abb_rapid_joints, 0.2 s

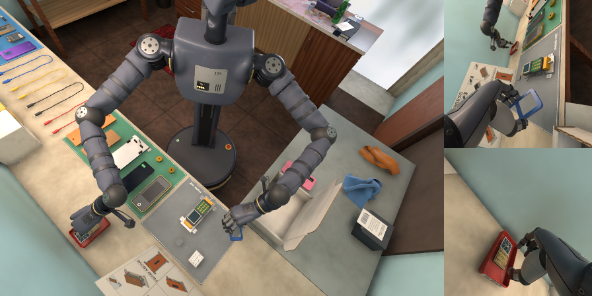R joints 64 37 -71 74 21 -91 65, 652 -372 58, -14 -38 -92, 81 -58 12, 29, tips 15 17 124, 15 78 125, 7 44 70, -10 42 61, -21 39 56. L joints 65 50 -75 91 -83 40 118, 607 164 82, 41 -7 -91, -11 99 -13, 42, tips 15 -19 124, 21 -76 126, 4 -76 125, -13 -75 122, -27 -71 109. Torso joints 653. Base. Camera 777 10 958, -49 8 -87, -7 99 13
T_ROB_R: MoveAbsJ [63.9,36.8,-71.1,74.0,21.1,-91.1,64.7], vmax, fine, tool0;
T_ROB_R: g_MoveTo 29.0;
T_ROB_R: Set_thumb [14.6,16.6,124.1];
T_ROB_R: Set_index [15.0,77.7,125.5];
T_ROB_R: Set_middle [6.6,43.6,70.3];
T_ROB_R: Set_ring [-9.8,42.2,61.3];
T_ROB_R: Set_little [-21.3,39.1,55.9];
T_ROB_L: MoveAbsJ [65.0,50.0,-75.0,91.1,-83.3,40.1,118.4], vmax, fine, tool0;
T_ROB_L: g_MoveTo 42.0;
T_ROB_L: Set_thumb [14.6,-19.2,124.2];
T_ROB_L: Set_index [20.8,-76.0,125.5];
T_ROB_L: Set_middle [3.9,-76.3,125.2];
T_ROB_L: Set_ring [-12.7,-74.8,121.6];
T_ROB_L: Set_little [-27.4,-71.5,109.5];
Set_torso [653.3];
Set_base [0.0,0.0,0.0];

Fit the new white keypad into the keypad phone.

T_ROB_R: MoveAbsJ [65.9,37.3,-70.4,79.4,22.2,-93.8,60.7], vmax, fine, tool0;
T_ROB_R: g_MoveTo 29.4;
T_ROB_R: Set_thumb [14.7,16.1,124.1];
T_ROB_R: Set_index [15.0,77.3,125.5];
T_ROB_R: Set_middle [6.6,43.6,73.3];
T_ROB_R: Set_ring [-9.8,42.2,63.3];
T_ROB_R: Set_little [-20.4,38.2,57.8];
T_ROB_L: g_MoveTo 27.2;
T_ROB_L: Set_thumb [16.8,-59.3,109.2];
T_ROB_L: Set_index [20.8,-51.3,119.1];
T_ROB_L: Set_middle [4.4,-61.5,119.8];
T_ROB_L: Set_ring [-12.3,-69.2,120.8];
T_ROB_L: Set_little [-27.4,-71.3,109.5];
